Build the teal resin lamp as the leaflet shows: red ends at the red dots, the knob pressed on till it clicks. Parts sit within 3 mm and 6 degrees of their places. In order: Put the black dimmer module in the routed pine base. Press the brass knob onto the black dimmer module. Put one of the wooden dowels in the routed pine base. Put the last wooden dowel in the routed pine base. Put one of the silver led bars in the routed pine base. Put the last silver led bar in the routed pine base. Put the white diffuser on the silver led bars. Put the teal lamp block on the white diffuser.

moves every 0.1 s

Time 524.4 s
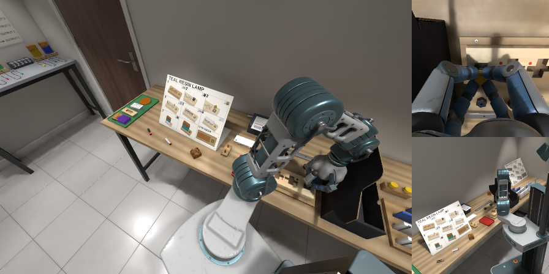C548 R609655327500600500470500595015t500483657i517500657m500517657r483500657e549552315

R499504501501500499500m499462471
R499505500501500499500m499462471
R499505500m499462471
R500505500m499462471
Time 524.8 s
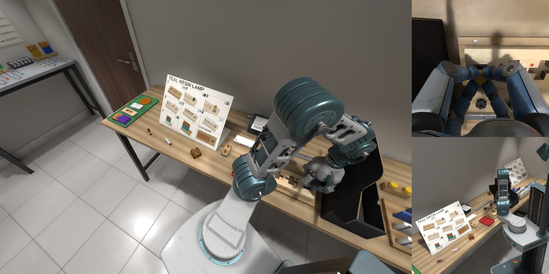C548 R609658327501600501470499595015t500483657i517500657m500517657r483500657e549552315

R500505500m499462471
R500505500m499462471
R500505500m499462471
R500505500m499462471
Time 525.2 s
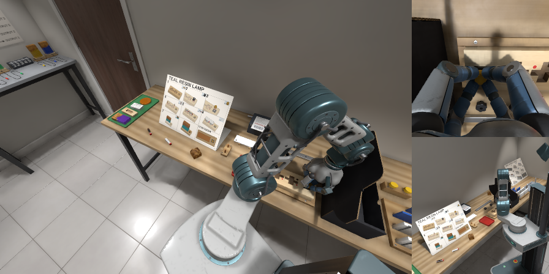C548 R609660327501600501470499595015t500483657i517500657m500517657r483500657e551552315

R500505500m499462471
R499507500m499462471
R499509500t500522488i464499473m499462471
R499510501i464499473m499462471r537499472
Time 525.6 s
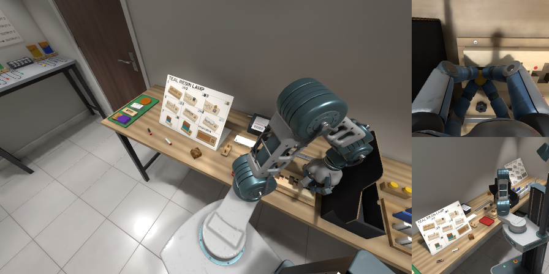C548 R610661327502600502470499595015t500483657i517500656m500517657r483500657e552553315

Rt500525484i465500474m500463473r536500473
R501500500500500500500
hold
hold
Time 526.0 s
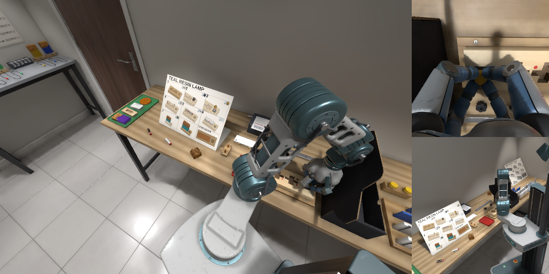C548 R609660327502600502470499595015t500483656i517500656m500517657r483500657e551552315

R500501500
hold
hold
R500497500
R500493500
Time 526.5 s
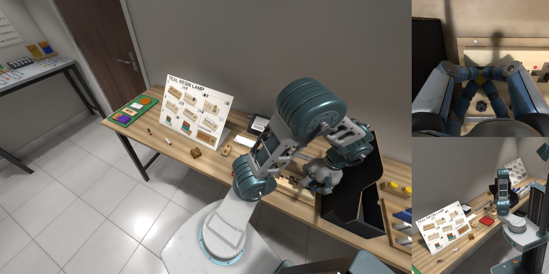C548 R609660327502600502470499595015t500483657i517500656m500517657r483500657e550552315

R500493500
hold
hold
hold
Rt500513493i481500489m500480488r520500488
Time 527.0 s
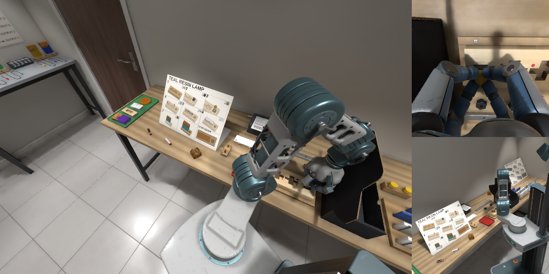C548 R609658327502600502470499595017t500483657i518500657m500518657r482500657e549552315

Rt500501500i501500500m500500499r501500500
Rt500498500i502500500m500502500r498500500
Rt500496500i504500500m500504500r496500500
R500500500t500493500i507500500m500507500r493500500
Rt500492500i508500500m500507500r492500500
Rt500495500i505500500m500505500r495500500
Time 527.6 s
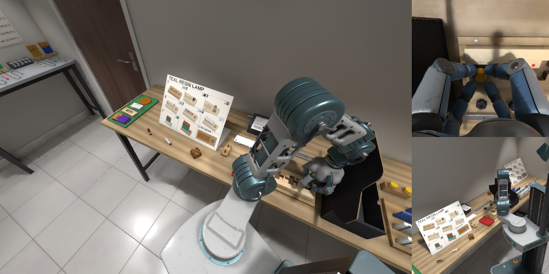C548 R609658327502600502470499595030t500476657i524500657m500525658r476500658e549552315

Rt500498500m500502500
hold
Ri500500501
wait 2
R500492500t500504500i495500500m500495500r504500500
R498484502
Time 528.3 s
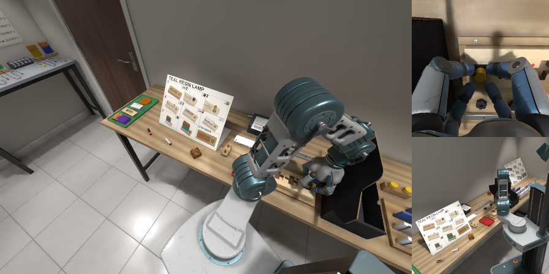C548 R609657327502600502470499595033t500474657i526500658m500526658r474500657e549552315

R492480510500504500500t500500501i498500499m500498499r501500499
R484480520500510500500t500505498i490500496m500491496r509500496
R475484530501517501500t500501500i499500500m500499500r501500500
R468488536501523501500t500505498i493500498m500493498r507500498
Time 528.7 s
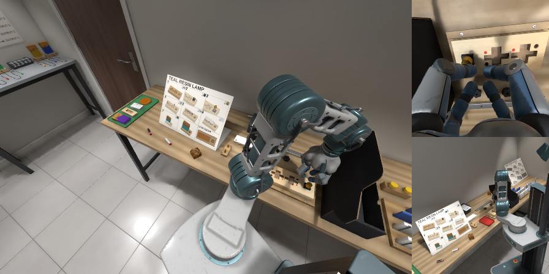C548 R603649335502600502484499599021t500479656i518500656m500519656r480500655e539551316

R463492538501527501500t500507497i489500495m500489495r511500495
R461495538502528501500t500499501i503500501m500503501r498500501
R460497537502528502500r494500503
R460498536502529502500
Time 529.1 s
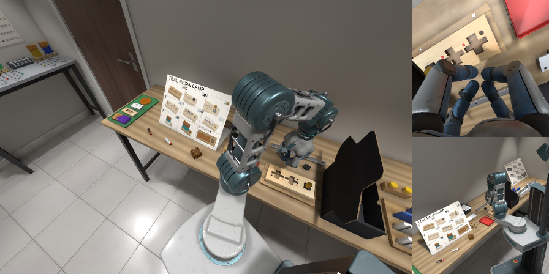C548 R586646351502600503525497597019t500480657i518500656m500518656r482500655e527551319

R459500535502529502500m500504502
R458501533502529502500i502500501
R457502531501529502500
R456503531501529503500
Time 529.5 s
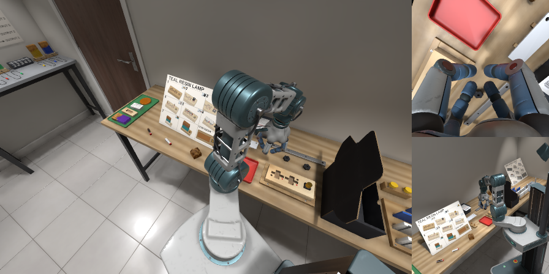C548 R570646364501600504559496580025t500478657i522500657m500522657r478500657e517551321

R455504530502529503500
R454506528502529502500
R452508526501529503500
R452509525501528503500
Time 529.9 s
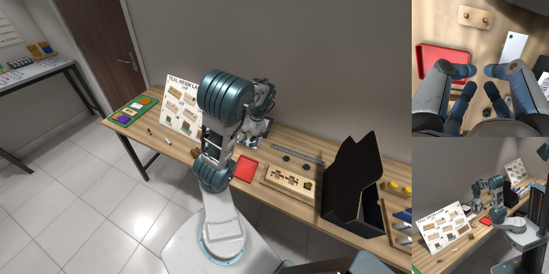C548 R547649378500600505590498543025t500478657i522500657m500522657r478500657e509551323

R456512522501525503500
R461514519501520502500
R472515513500513501500
R483514507500506501500
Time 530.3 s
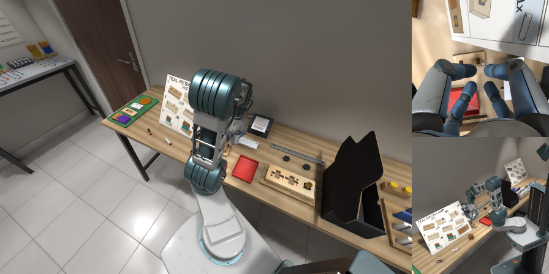C548 R531655386499600505599500514025t500478657i522500657m500522657r478500657e504552327

R493509502501502501500
R498503500
hold
hold
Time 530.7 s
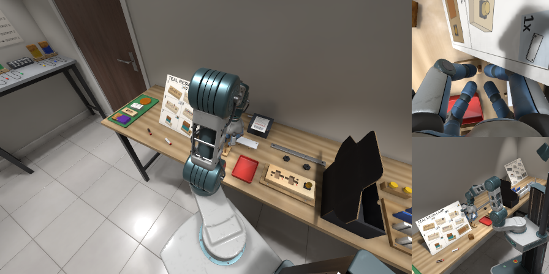C548 R529657386498600506599501513025t500478657i522500657m500522657r478500657e504552328

R501505500t500501500i499500500m500499500r501500500
R501511500t500504499i494500498m500494498r505500498
R501515500t500501500i499500500m500499500r501500500
R500517500
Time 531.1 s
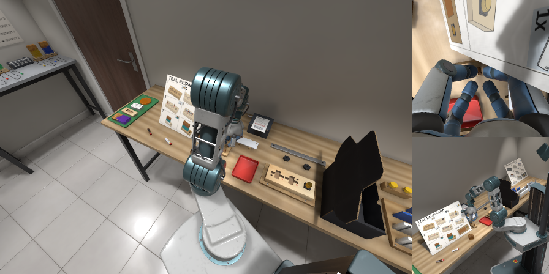C548 R529661386498600506599501513020t500481657i519500657m500519657r481500657e505553331

R500515500r499500501
R500511500
R500506500
hold
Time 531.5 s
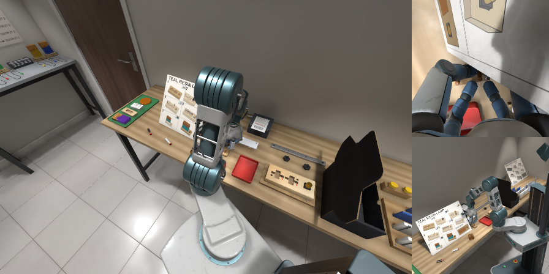C548 R529666386498600506599501513022t500479657i520500657m500521657r479500657e507554334

hold
hold
Rt500505500i495500500m500495500r505500500
hold
Rt500505500i495500500m500495500r505500500
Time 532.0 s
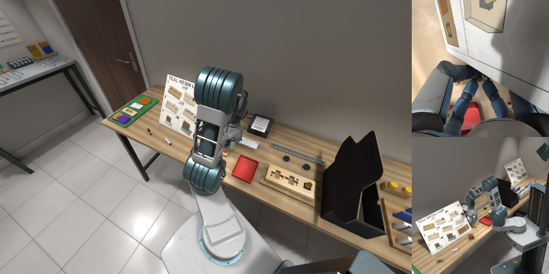C548 R529666386498600506599501513016t500483657i517500657m500518657r483500658e507554334

Rt500505500i495500500m500495500r505500500
Rt500505500i495500500m500495500r505500500
Rt500505500i495500500m500495500r505500500
Rt500505500i495500500m500495500r505500500
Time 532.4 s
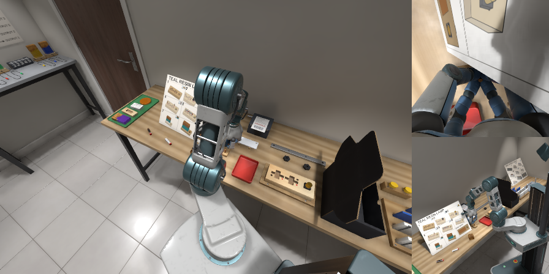C548 R529666386498600506599501513006t500488658i513500658m500513658r487500658e507554334

Rt500501499i498500499m500498499r502500499
Rt500510494i484500491m500484491r516500491
Rt500519487i471500479m500471479r529500479
Rt500525482i463500470m500463470r537500470
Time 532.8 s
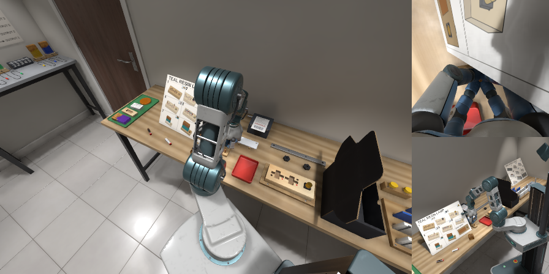C548 R529666386498600506599501513002t500490657i510500657m500511657r489500657e507554334

Rt500524483i465500471m500464471
Ri465500472
Rt500523484
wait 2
R500493500
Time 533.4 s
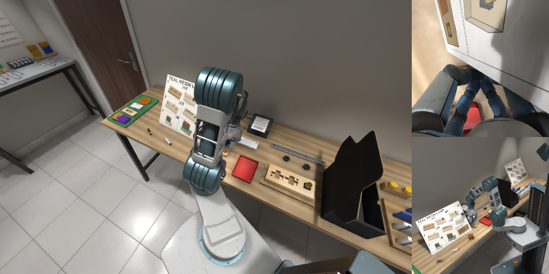C548 R529666386498600506599501513001t500491656i510500657m500511657r490500657e507554334

R500485500
R503480498
R509479495500501500500
R521479487499505500500
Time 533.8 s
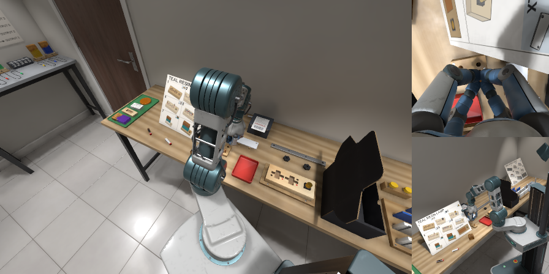C548 R532658385498600506599501511001t500491656i510500657m500511657r490500657e505552329

R533480478499508500500
R542483470500512500500
R546487463500514500500
R546491459499515500500
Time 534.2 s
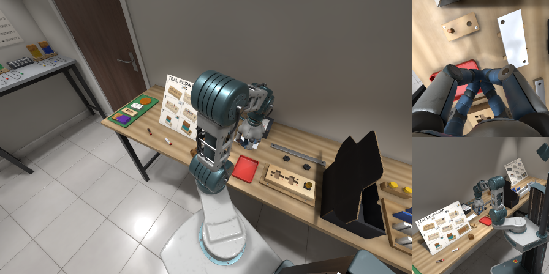C548 R550651371500600507600501493001t500491656i510500657m500510657r490500657e507551321

R544494457499515500500
R542498454499516500500
R538502452499516500500
R532506455500514500500
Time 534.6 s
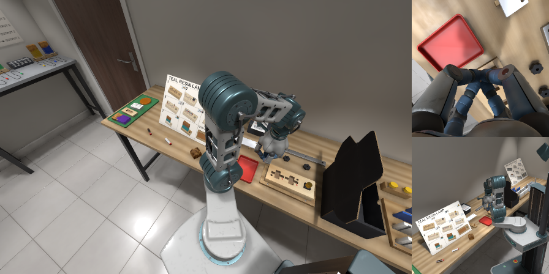C548 R568650351500600506595501470001t500491656i510500657m500510657r490500657e510551319

R525510461500511500500
R516513472499507500500
R509513484499504499500
R503509494
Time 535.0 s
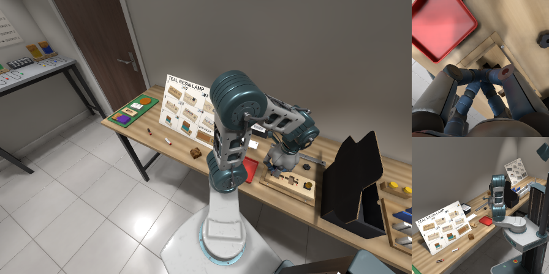C548 R574656341501600506592501461001t500491656i510500657m500510657r490500657e515551319

hold
R500500500
hold
hold
R500502500
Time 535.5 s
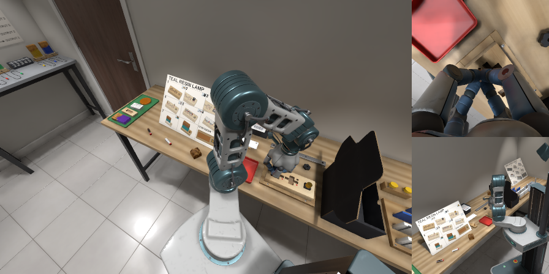C548 R574656341502600506592501461001t500491656i510500657m500510657r490500657e516551320

R500504500499500501500t500522485m500464471
R500505500
R501505501500500500500
R500505500
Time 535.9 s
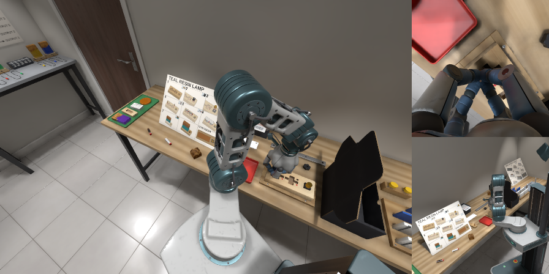C548 R574658341501600505592501461001t500491656i510500657m500510657r490500657e518551320

R500505500
R500505500e501501505
R499505500
R499505500
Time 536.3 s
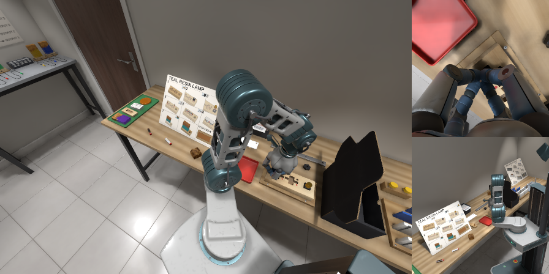C548 R575660341501600505592501461001t500491656i510500657m500510657r490500657e519551321

R500505500
hold
hold
R500500500
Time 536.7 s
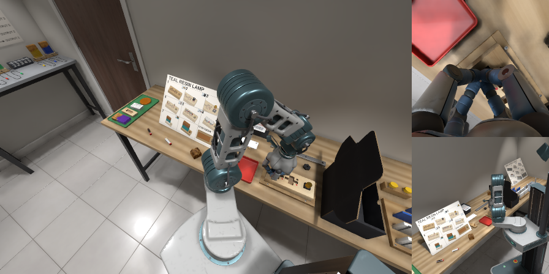C548 R574661341501600505592501461001t500491656i510500657m500510657r490500657e519551322

hold
Rt500517490i472500481m500471480r528500480
Rt500506497i490500494m500489494r510500494
Rt500499500i501500500m500501500r499500500
Rt500497500i503500500m500503500r497500500
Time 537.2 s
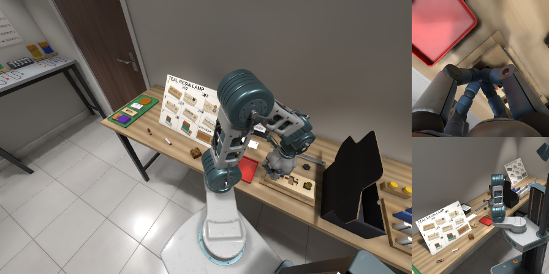C548 R574661341501600505592501461004t500489657i511500657m500512657r489500657e519551322

Rt500495500i505500500m500505500r495500500
Rt500491500i509500500m500508500r491500500
hold
Ri505500500r495500500
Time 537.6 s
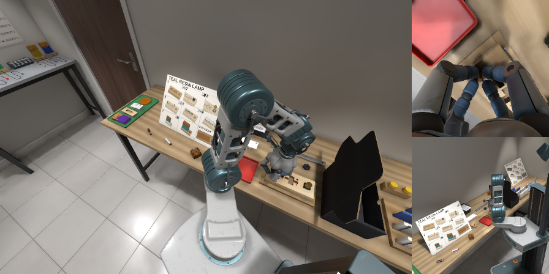C548 R574661341501600505592501461019t500481657i519500657m500519657r481500657e519551322

Rr499500500
hold
hold
R500492500t500493500i507500500m500507500r493500500
R499484502
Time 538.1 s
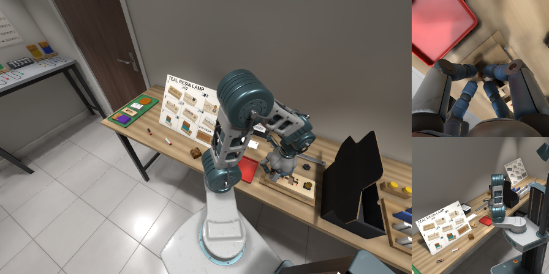C548 R574660341501600505592501461025t500478657i522500657m500522658r479500657e518551321

R493479509500499500500
R485478519
R474482532499497501500
R463487542498495501500
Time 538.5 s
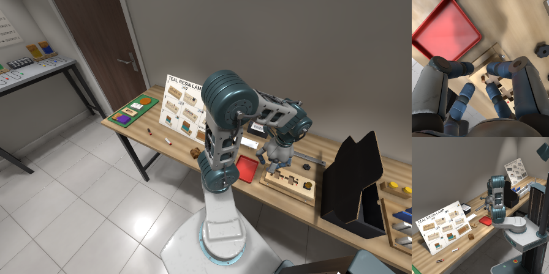C548 R568651349501600505593501463036t500472657i527500657m500527658r473500657e510551320

R454493545498494501500
R448497543498494501500
R445502539499494501500
R444506535499494500500
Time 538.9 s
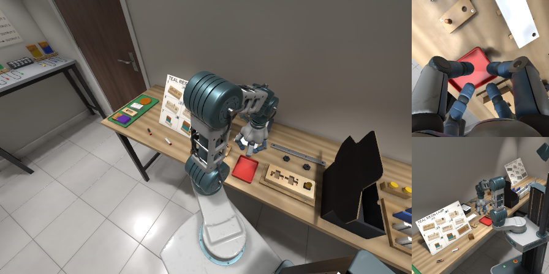C548 R549650365500600502596501470036t500472657i527500657m500528658r473500657e502551320

R447510529499495500500
R453513522499496500500
R467515514
R481514507
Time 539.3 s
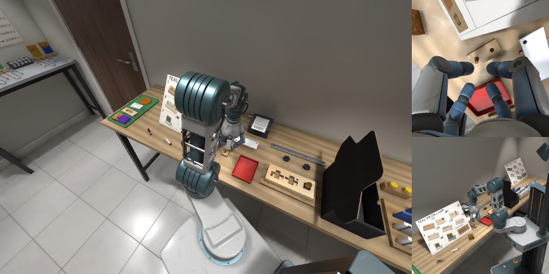C548 R528654376500600499597500477036t500472657i528500657m500528658r473500657e498552323

R492509502501499501500
R498503500
R500500500
hold
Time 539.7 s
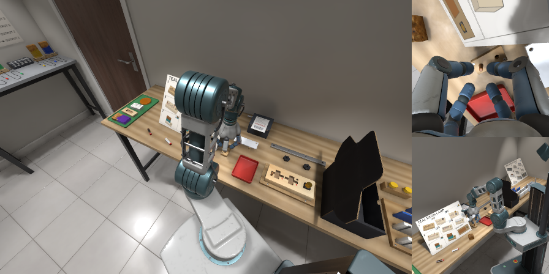C548 R524658377500600500597500478036t500472657i528500657m500528658r473500657e497552324

R501501500t500504500i496500500m500495500r505500500
R501505500
R501511500t500504500i496500500m500495500r505500500
R500515501t500504500i495500500m500494500r505500500
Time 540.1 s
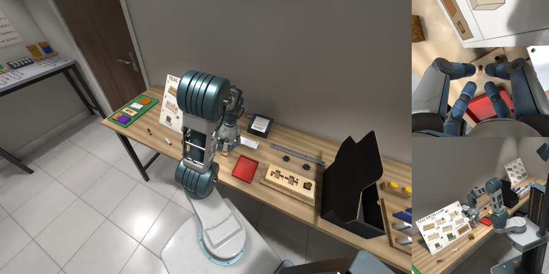C548 R524660377500600500597500478028t500476657i524500657m500523658r477500657e498552325

R500517501t500504500m500495500r505500500
R500515500500500499500t500504500i495500500m500494500r505500500
R501512500t500504500i495500500m500494500r505500500
Rt500504500i495500500m500494500r505500500
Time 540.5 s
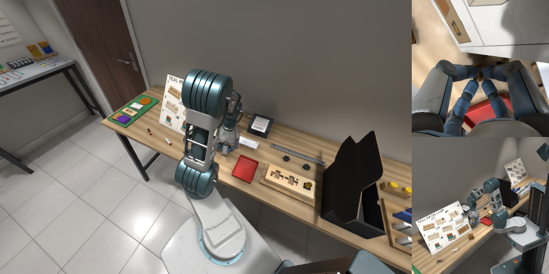C548 R525667378500600500597500478015t500482657i518500657m500516658r483500658e500553329

R500502500t500504500i495500500m500494500r505500500
Rt500504500i495500500m500494500r505500500
Rt500504500i495500500m500494500r505500500
Rt500504500i495500500m500494499r505500500
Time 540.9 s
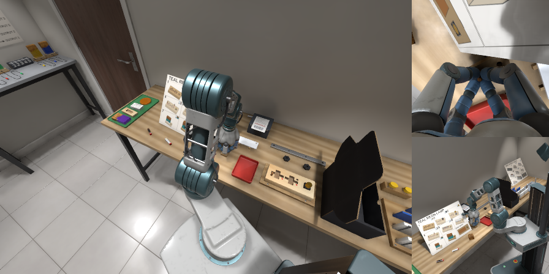C548 R524667378500600500597500478006t500486657i513500658m500511659r488500658e500553330

Rt500499500i495500500m500498499
Rt500504498i492500496m500491495r509500496
Rt500514492i479500486m500476485r523500485
Rt500523485i467500474m500465473r535500473
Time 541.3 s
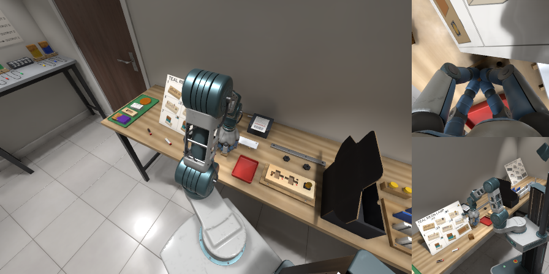C548 R524667378500600500597500478002t500487657i511500657m500508657r490500658e500553330

Rt500525483i464500471m500463470r537500469
R500498500i465500472m500464471r536500470
R500493500t500524484r536500471
R500486500
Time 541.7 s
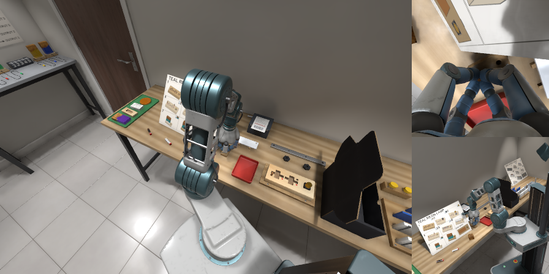C548 R525665377500600500597500478001t500487656i510500657m500507657r491500657e500553329

R503481499m500465472
R508479498500499500500
R522478496500498500500
R537479492499497501500
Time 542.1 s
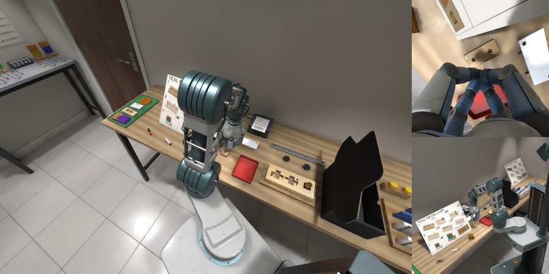C548 R529657377501600500598499479001t500487656i510500657m500507657r491500657e499552324

R549482487499496501500
R556486482500496500500
R557489479500495500500
R557492476499494500500
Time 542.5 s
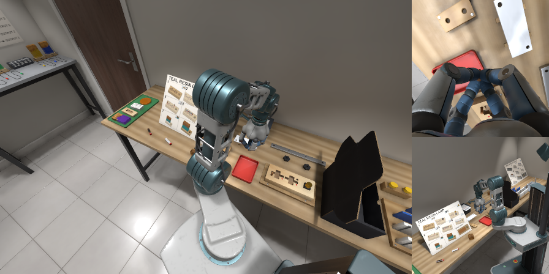C548 R555650368500600500599501487001t500487656i510500657m500507657r491500657e507551324

R557495474499494500500
R555497471500495500500
R554498468500495499500
R552500465500495499500i466499473m500466473r536499471
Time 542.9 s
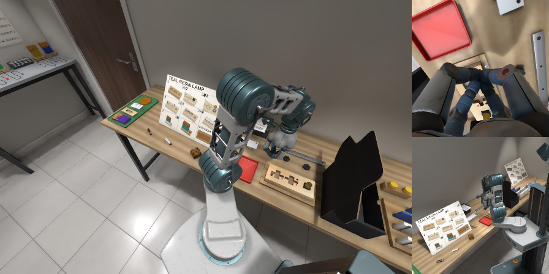C548 R579649356500600500600500495001t500487656i510500657m500507657r491500657e520552325

R550503463500495499500i466499473r536499471
R547506462500495500500i466499472r536499471
R541509465500495500500i466498472r536498471
R533512469i466498473r536498471
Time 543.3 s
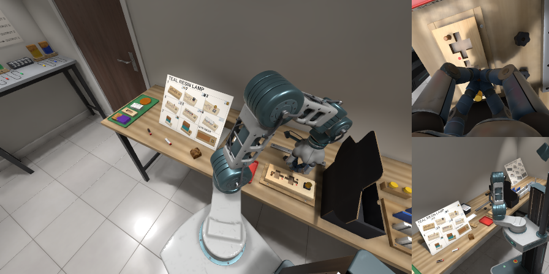C548 R596651342499600500600501502001t500487656i510500657m500507657r491500657e535553324

R522513478499498499500i466498473r536498471
R511513488i466498473r536498471
R504508496i466498473r536498471
Ri466498473r536498471
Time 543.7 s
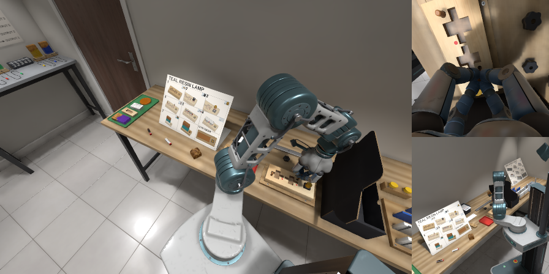C548 R603656335499600500600501504001t500487656i510500657m500507657r491500657e542554323

Ri466498473r536498471
Ri466498472r536498470
R500500500i466498472r536498470
R500502500i466498472r536498470
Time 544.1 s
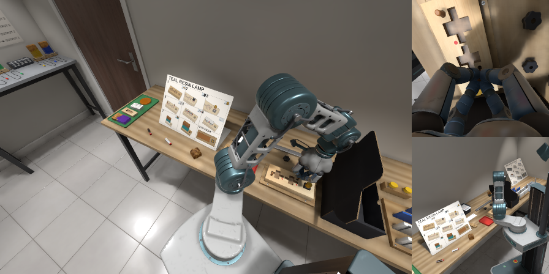C548 R603656335500600500600500504001t500487656i510500657m500507657r491500657e542554323

R500504500500500501500i466498473r536498471
R500506501i466498473r536498471
R500506501500500501500i466497473r536497471
R499506500i466497473r536497471
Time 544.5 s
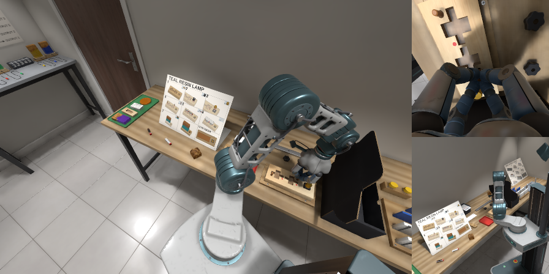C548 R603659336498600499600502504001t500487656i510500657m500507657r491500657e544555323

R499505500i466497473r536497471
R500505500i466497473r536497471
R500505500i466497473r536497470
R500506500i466497473m500467474r536497470
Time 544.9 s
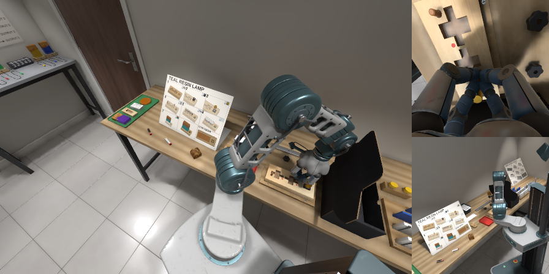C548 R603661336498600499600502504001t500487656i510500657m500507657r491500657e545555324

R500505500i466497473r536497470
R500503500i466497473r536497470
Ri466497473r536497470
Ri466497472r536497470
Ri466497473r536497470
Rt500519489i473497481m500474482r529497479
Rt500507497i490499495m500491495r511499494
Rt500499500i501500500m500501500r499500500
Rt500497500i503500500m500503500r497500500
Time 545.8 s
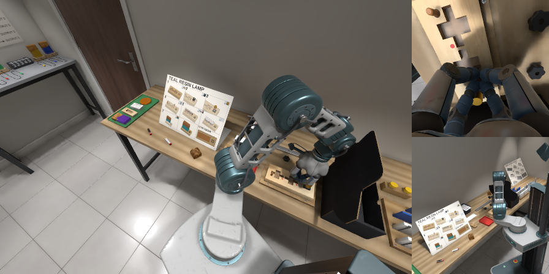C548 R603662336498600500600502504004t500486657i511500657m500509658r489500658e546556324

Rt500495499i505500499m500504499r495500499
Rt500492500i508500499m500512499r490500499
Ri507500500m500511500
Rt500498501m500508501r495500501
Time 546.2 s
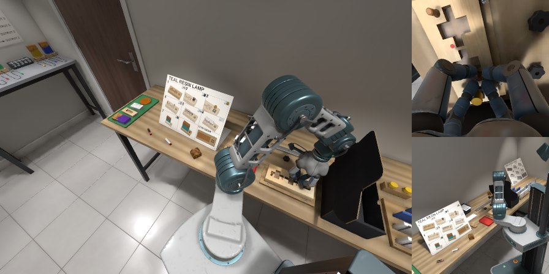C548 R603662336498600500600502504021t500478657i518500657m500518657r481500657e546556324

Ri502500501
Rt500502500
Rt500501500
hold
Rr500500499
R500499500
R500494500
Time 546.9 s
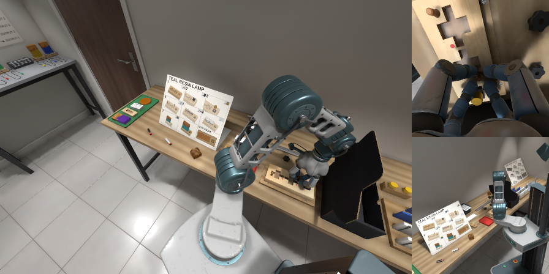C548 R603662336498600500600502504023t500479657i521500658m500521658r480500657e546555324

R500488500
R500481500
R500478500
R500481500
